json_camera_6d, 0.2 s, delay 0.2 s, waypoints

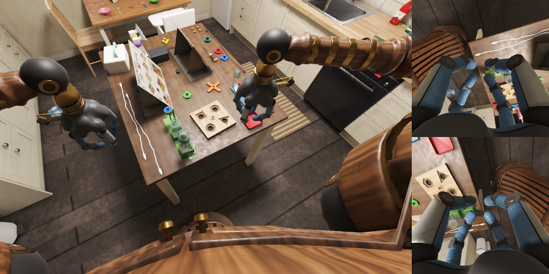R 170 -89 696, 0 50 87, -55 73 -41, 32, tips 0 -26 179, 25 0 179, 0 25 179, -25 0 179. L -358 6 642, 0 50 87, -84 -48 27, 32, tips 0 26 178, 25 0 179, 0 -25 178, -25 0 179. Base. Head -12 60. Camera 936, 0 -50 -87
{"right": {"position": [0.170, -0.089, 0.696], "rotation": [0.837, 0.475, -0.271, -0.547, 0.727, -0.414], "gripper": 0.032, "thumb": [0.000, -0.026, 0.179], "index": [0.025, 0.000, 0.179], "middle": [0.000, 0.025, 0.179], "ring": [-0.025, 0.000, 0.179]}, "left": {"position": [-0.358, 0.006, 0.642], "rotation": [-0.549, 0.723, -0.420, -0.836, -0.476, 0.274], "gripper": 0.032, "thumb": [0.000, 0.026, 0.178], "index": [0.025, 0.000, 0.179], "middle": [0.000, -0.025, 0.178], "ring": [-0.025, 0.000, 0.179]}, "base": [0.000, 0.000, 0.000], "head": [-0.205, 1.048]}

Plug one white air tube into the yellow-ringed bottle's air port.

{"right": {"position": [0.171, -0.089, 0.697], "rotation": [0.837, 0.476, -0.270, -0.547, 0.726, -0.416], "gripper": 0.032, "thumb": [0.000, -0.026, 0.179], "index": [0.026, 0.000, 0.179], "middle": [0.000, 0.026, 0.179], "ring": [-0.026, 0.000, 0.179]}, "left": {"position": [-0.357, 0.006, 0.642], "rotation": [-0.543, 0.733, -0.410, -0.840, -0.470, 0.272], "gripper": 0.031, "thumb": [0.000, 0.025, 0.178], "index": [0.025, 0.000, 0.178], "middle": [0.000, -0.025, 0.178], "ring": [-0.025, 0.000, 0.178]}, "base": [0.000, 0.021, -0.017], "head": [-0.205, 1.048]}
